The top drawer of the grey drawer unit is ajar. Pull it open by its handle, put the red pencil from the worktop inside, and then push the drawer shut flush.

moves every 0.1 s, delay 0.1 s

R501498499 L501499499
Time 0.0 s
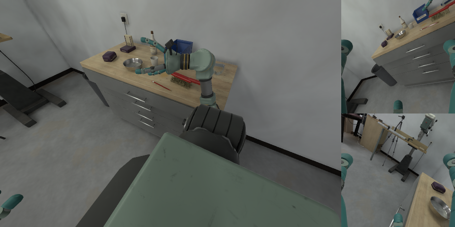C549 R475553371401507512512506599143t500418647i571541647m429541647e553612340 L406564259515507599599507484142t500582647i571459647m429459647e418618167

R501496499 L501497499
R501491499e500493500 L501492499e500493500
R500484498e499485500 L500484498e500485500
R500476498e499477500 L500476498e500477500
R501470498e500472503 L500470498e497472501
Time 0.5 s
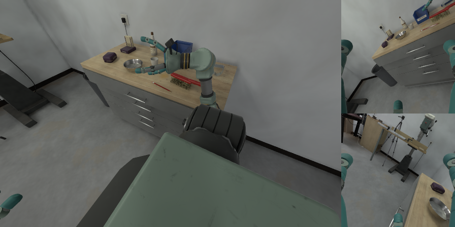C550 R476553371401507512512506599143t500418647i571541647m429541647e553613340 L406564259515507599599506484142t500582647i571459647m429459647e417619167

R501469499e500471503 L501469499e497472501
R501470499e500472503 L501470499e497472501
R500472499e499474501 L501473499e499474501
R500473498e499475500 L500474499e500475500
R501473498e499475500 L501473499e500475501
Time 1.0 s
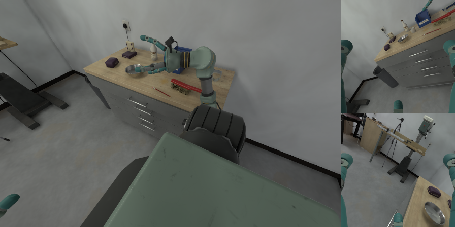C549 R475552371401507512512506599143t500418647i571541647m429541647e553612341 L406563259515507599599506484142t500582647i571459647m429459647e416618167

R501474498e500475499 L501474498e501475500
R501473499e500475500 L501473498e500475500
R501474499e500475500 L500474498e501475500
R500474499e499475500 L500474499e501475500
R500478498e499478496 L500478499e504477499
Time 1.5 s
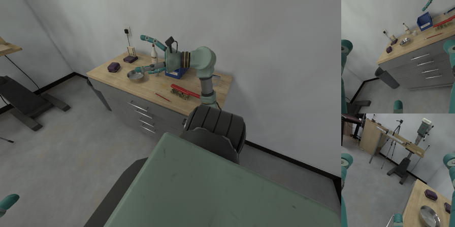C549 R476552371401507512512506599143t500418647i571541647m429541647e553612341 L406562259515507599599507484142t500582647i571459647m429459647e416618167

R500484498e499484495 L501485499e506483499
R501492498
hold
hold
hold
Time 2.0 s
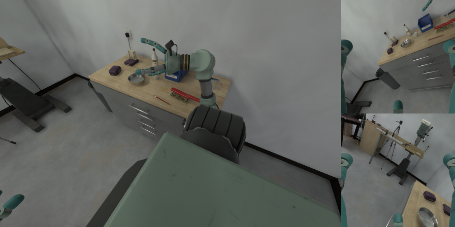C549 R475554371401507512512506599143t500418647i571541647m429541647e553612339 L406565259515507599599506484142t500582647i571459647m429459647e418618167

hold
hold
hold
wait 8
R498504501500501499500t500507500i494497500m506497500
R494511503500502497500t500512500i490494500m510494500
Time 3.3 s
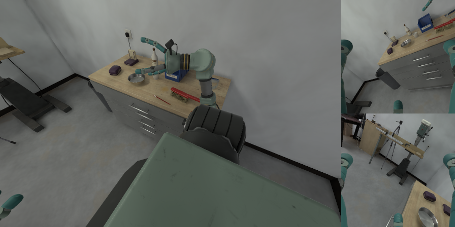C549 R476553371401507512512506599143t500418647i571541647m429541647e553612340 L406564259515507599599506484142t500582647i571459647m429459647e418618167

R488524508500503493500t500511500i490494500m510494500
R482536512500505490500t500509499i491495499m509495499
R478546516501507488500t500506500i491495500m509495500
R475551517501508486500t500505500i490495500m510495500e499506494
R475553518500508485500t500506500i490494500m510494500e496504497
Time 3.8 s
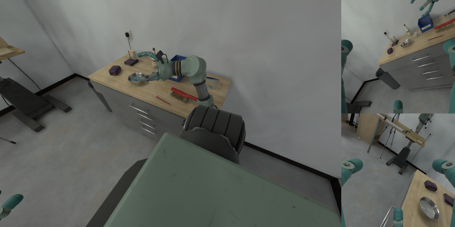C549 R468568376404520519520504598114t500434647i555532647m445532647e555613337 L406564259515507599599506484142t500582647i571459647m429459647e418618167

R474554518500508484500t500507500i490494500m510494500e495502501
R474554518500509483500t500508500i490494500m510494500e494499504
R475555518500510482500t500508500i490494499m510494499e491498508
R475554519500510482500t500508500i490494496m510494496e486497511
R476553519501510481500t500508500i491495493m509495493e482496513
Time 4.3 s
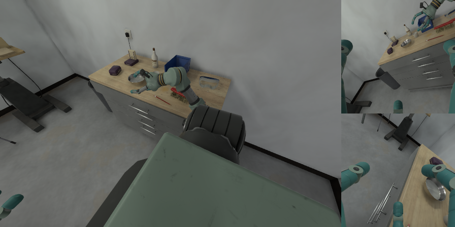C549 R457595386415543531533497594084t500445647i540523646m460523646e552614337 L406564259515507599599506484142t500582647i571459647m429459647e418618167

R478547517501510482500t500508500
R480540514500509484500t500511496e488484521
R483534511500508487500t500510494i500500499m500500499e503463535
R489524508500505490500t500506499i492495497m508495497e511455538
R495516505500503493500t500502499i500500499m500500499e510459531
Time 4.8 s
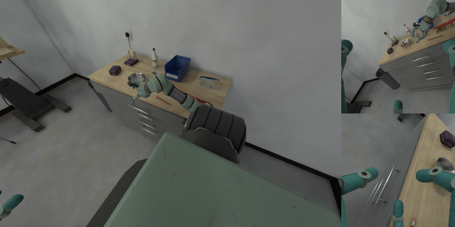C549 R447615393434562542544487589062t500460642i533519640m467519640e547609346 L406565259515507599599506484142t500582647i571459647m429459647e418618167

R497509502500502496500t500502497i501500500m499500500e505467523
R496506501500502497500i504502501m496502501e501468521
R496507501500502497500e499467521
R496507501500501497500e496465521
R494507500500501497500e493462522
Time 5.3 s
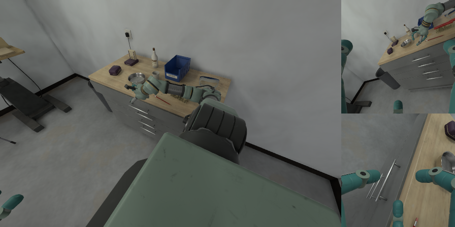C550 R445621395440566544546484587060t500462639i533519639m467519639e550592358 L406564259515507599599507484142t500582647i571459647m429459647e418618167

R496506501500501497500e491460521
R497507502500502496500e488459520
R497508502500501496500e485463517
R499507502500502496500e485467514
R499509502499502496500e483471512
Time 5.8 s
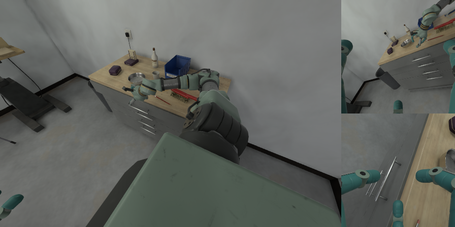C550 R443625396444569546547481586060t500462639i533519639m467519639e546574367 L406564259515507599599506484142t500582647i571459647m429459647e418618167

R499510503499502495500e480473511
R498510504500502495500e480482508
R498510504500503495500e481491505
R497510503500503495500
R496510502500503495500
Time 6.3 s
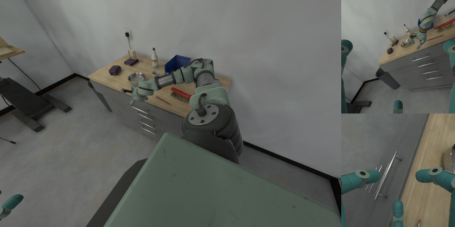C550 R442630398451573547549478584060t500462639i533519639m467519639e539564371 L406564259515507599599507484142t500582647i571459647m429459647e418618167

R495510502500502495500
R495510502500502495500
R493515504500504493500
R489526509501507488500
R484537513501509483500
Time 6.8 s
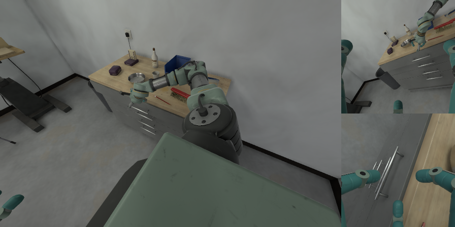C550 R440636401460577549551474582060t500462639i533519639m467519639e531567371 L406565258515507599599506484142t500582647i571459647m429459647e418618167

R481543515500510480500
R481544514500511480500e426518486
R483541512500510481500e425515481
R485534511501509484500e430511477
R489523508501507488500e444509478
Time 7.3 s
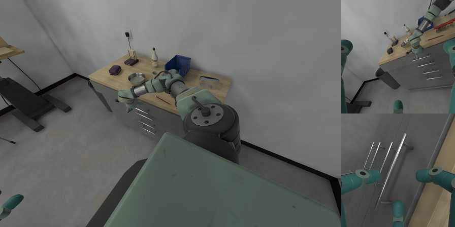C550 R433656407492585553553459574060t500462639i533519639m467519639e504575367 L406564258515507599599506484142t500582647i571459647m429459647e418618167

R494513505501504493500e461507484
R498505502e479505491
Re492503495
hold
R501499499500500500500
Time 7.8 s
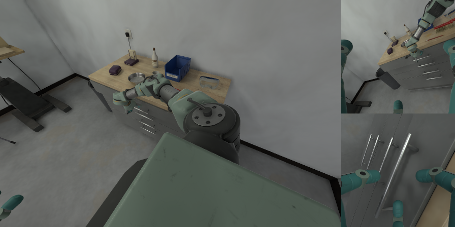C550 R431662410502584553553453571060t500462639i533519639m467519639e489577361 L407564258515507599599507484142t500582647i571459647m429459647e418618167

hold
hold
R503502500t500504497i494497493m506497493
R506507502t500512493i489494493m511494493
R511516505
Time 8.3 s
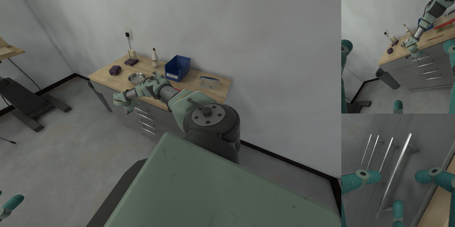C550 R431663410503584553553453571054t500464638i530517636m470517636e489577361 L406565258515507599599506484142t500582647i571459647m429459647e419618167

R513523508i491495498m509495498
R513527511t500503499i489494500m511494500
R510527512t500502500i490494500m510494500
R506521511t500503500i490494500m510494500
R503514507t500503500i495497500m505497500
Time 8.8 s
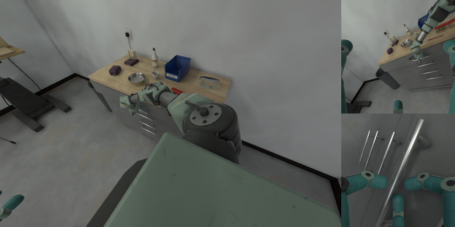C550 R436674415503585553553453571024t500475633i515509633m485509633e488585357 L406565258515507599599506484142t500582647i571459647m429459647e418618166

R502507503t500509500i496498500m503497500
Rt500505500i499499499m501499499
Rt500505497i493496495m507496495
Rt500508494i487492490m513492490
Rt500505501i500500501m500500501
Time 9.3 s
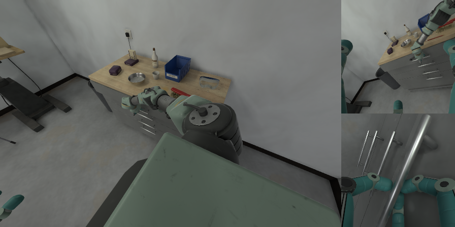C550 R436677417503584553553453571009t500483631i508505631m492505631e485588354 L406565258515507599599506484142t500582647i571459647m429459647e419618167

Rt500500501i500500501m499501501
Rt500503499i496498498m504498498
R500496497t500503497i494496495m506497495
R499497494t500502498i497497497m504498497
R496497488t500504498i495497497m505497497
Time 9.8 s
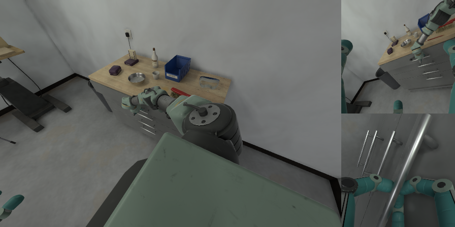C550 R436677417503584553553453571004t500485631i506504631m494504631e485588354 L406565258515507599599506484142t500582647i571459647m429459647e419618166

R490496478t500503499m505497498
R483496466500500500500
R476497454e484495494
R470497444i495494496m504495497e477493491
R468497440t500501500i496494497m503495497e473492488
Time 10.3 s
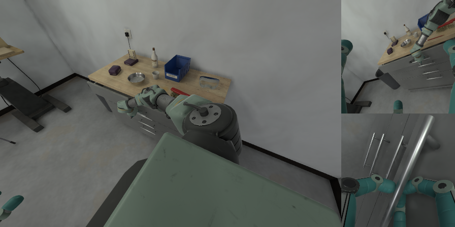C550 R431677406503584554553453571006t500487631i507507634m494507633e484587353 L406564258515507599599507484142t500582647i571459647m429459647e418618165

R468497440i497495497m502495497e471495485
R469497442t500500501m502496498e468495481
R471498445i498496497e468497478
R474498450i498496498m502497498
R477498456i499496498
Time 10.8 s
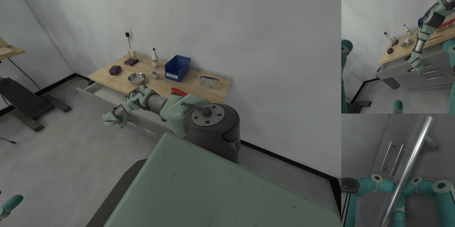C550 R418677383503584554553453571006t500487632i506507634m493506634e473584349 L406564258515507599599506484142t500582647i571459647m429459647e418618167

R483497467m502497498
R489497477
R494497487
hold
hold
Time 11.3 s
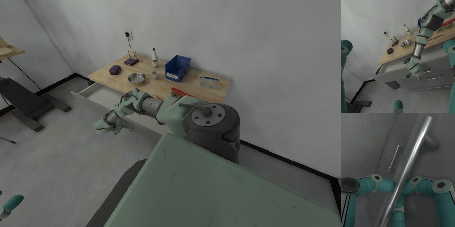C549 R413677373503584554553453571006t500486633i507506634m493505634e467584344 L406564258515507599599506484142t500582647i571459647m429459647e419618167

Ri499497499
hold
Rt500500499m502499499
Rt500496500i504500499m496502499
Rt500488501i514506500m487507500
R500496497t500483500i519509499m482510499
R500496497t500486500i519509499m482510499
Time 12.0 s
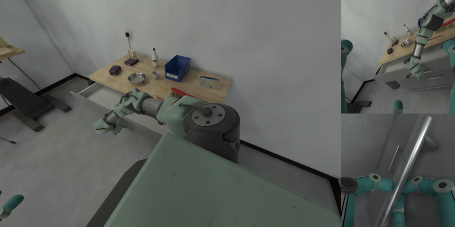C550 R412677372503584554553453571014t500482633i510508634m489507633e467584343 L406564258515507599599506484142t500582647i571459647m429459647e419618167

R501496498m488506499
Ri506503500m494503500
R501497499i501501500m498500500
R502496499
R501492496
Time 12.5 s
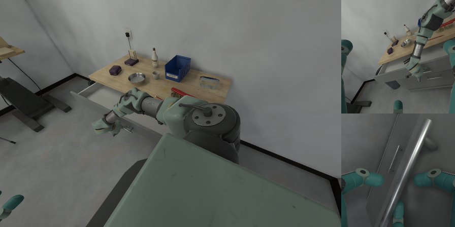C549 R412676372503584554553453571049t500468633i528516633m472516633e466583344 L406564258515507599599506484142t500582647i571459647m429459647e419618167

R501486492m501500500
R501474484
R502463480
R508451483498501501500
R516445491496501501500
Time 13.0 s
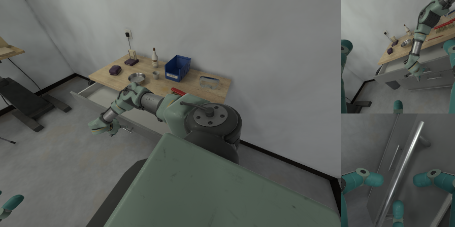C549 R412668367503584554553453571048t500468633i528516633m472516633e467576347 L406564258515507599599506484142t500582647i571459647m429459647e419618167

R525444505493502502500
R532447516492502502500
R538453525491502502500
R542458529491502502500
R546466532491502502500
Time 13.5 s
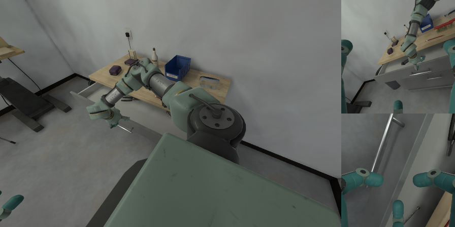C549 R423645369501589546555462574048t500468633i528516633m473516633e480558362 L406564258515507599599506484142t500582647i571459647m429459647e419618167

R549474533491502502500
R552482534492502502500
R554489534493502501500
R554494534493501501500
R554497534493501501500
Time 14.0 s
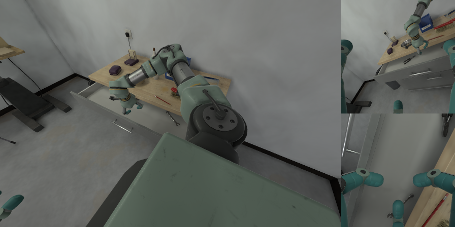C550 R444635383499594534559473577048t500468633i528516633m473516633e509550372 L406564258515507599599506484142t500582647i571459647m429459647e418618167

R555498535493501502500
R555498535494502502500
R555499535494502501500
R554499534494502501500
R551499531494501501500
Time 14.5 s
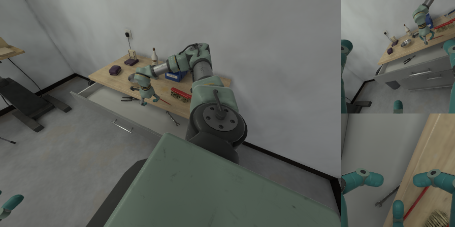C550 R468635399497597523561483578048t500468633i528516633m473516633e534550373 L406564258515507599599507484142t500582647i571459647m429459647e418618166

R546498528494501501500
R534498521496501501500
R523498514498501501500
R512498506
hold
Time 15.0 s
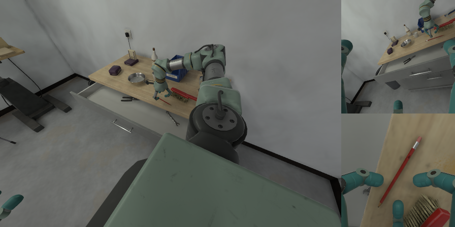C550 R486635411496599516562490578048t500468633i528516633m473516633e547550370 L406564258515507599599507484142t500582647i571459647m429459647e418618166

R501498499500500500500
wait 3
R501498499
R501501499t500504500i496497500m504497500
R500507500
R499517500i496497500m504497500
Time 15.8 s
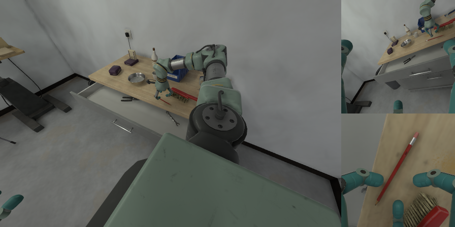C550 R488635412495599515562491578047t500469633i527516633m473516633e548550370 L406564258515507599599506484142t500582647i571459647m429459647e418618166

R499526500t500504500i496497500m505498500
R499528500t500506500i495498500m505498500
R500522500i495498500m505498500
R500513499t500504500i495498500m504497500
Rt500503500i496497500m504497500
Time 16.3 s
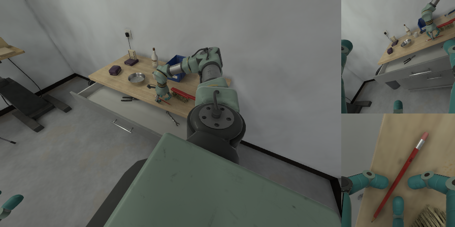C550 R487645412496599515562491578031t500477633i520512633m480512633e543553371 L406564258515507599599506484142t500582647i571459647m429459647e418618166

Ri496497500m504497500
Rt500502501i496497500m504498500
Rt500503501i495497500m504498500
Rt500503501i495497500m504498500
Rt500504501i495497500m504498500
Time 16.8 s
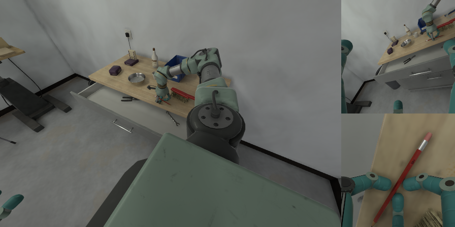C549 R487647412495599515562491578019t500481632i514508633m486508633e543554372 L406564259515507599599506484142t500582647i571459647m429459647e418618167

Rt500504501i495497500m504497500
Rt500504501i495497500m504497500
Rt500504500i495497499m504497500
Rt500499500i495497499m504498500
Rm505497500
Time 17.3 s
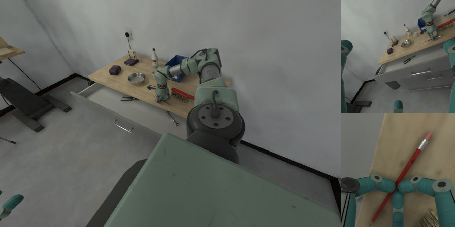C549 R487647412495599515562491578006t500486632i507505633m491505633e543554372 L406564259515507599599506484142t500582647i571459647m429459647e418618167

R502498499t500499500i499499499m503498499
R501493498t500503499i496498497m503498497
R500484498t500505498i495498496m504498496
R498473498500501500500
R493467495i495497496
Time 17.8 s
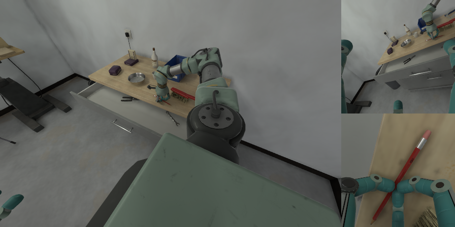C550 R487645412496599515562491578004t500486632i506504633m493504632e544553371 L406564259515507599599506484142t500582647i571459647m429459647e418618166

R484469491499503501500
R480476489499503501500
R481485491500503501500
R488492494500502500500
R494496496
